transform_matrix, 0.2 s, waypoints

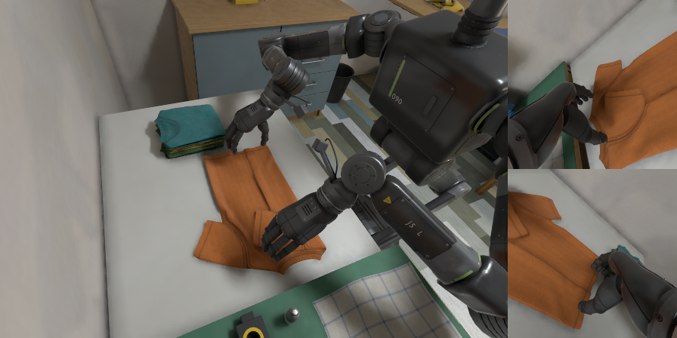R 484 -137 824, 0 0 -100, 100 -1 0, 75, tips 15 2 124, 21 92 125, 4 93 125, -12 91 121, -27 91 109. L 510 155 833, 0 0 -100, -100 -1 0, 82, tips 15 -1 125, 21 -97 126, 4 -97 125, -13 -95 122, -28 -96 106. Base. Camera 714 350 1364, -30 -57 -77, -92 38 7
right matrix: 0.009 1.000 -0.002 0.484 1.000 -0.009 -0.002 -0.137 -0.002 -0.002 -1.000 0.824; gripper: 0.075; thumb: 0.015 0.002 0.124; index: 0.021 0.092 0.125; middle: 0.004 0.093 0.125; ring: -0.012 0.091 0.121; little: -0.027 0.091 0.109
left matrix: 0.010 -1.000 -0.003 0.510 -1.000 -0.010 0.001 0.155 -0.001 0.003 -1.000 0.833; gripper: 0.082; thumb: 0.015 -0.001 0.125; index: 0.021 -0.097 0.126; middle: 0.004 -0.097 0.125; ring: -0.013 -0.095 0.122; little: -0.028 -0.096 0.106
base: 0.000 0.000 0.000

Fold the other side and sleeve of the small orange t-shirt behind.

right matrix: 0.009 1.000 0.000 0.505 1.000 -0.009 -0.001 -0.138 -0.001 0.000 -1.000 0.833; gripper: 0.069; thumb: 0.015 0.006 0.124; index: 0.021 0.088 0.125; middle: 0.004 0.089 0.125; ring: -0.013 0.088 0.121; little: -0.028 0.087 0.110
left matrix: 0.004 -1.000 -0.003 0.537 -1.000 -0.004 0.000 0.142 0.000 0.003 -1.000 0.840; gripper: 0.068; thumb: 0.015 -0.007 0.124; index: 0.021 -0.087 0.125; middle: 0.004 -0.086 0.125; ring: -0.013 -0.089 0.122; little: -0.028 -0.091 0.108
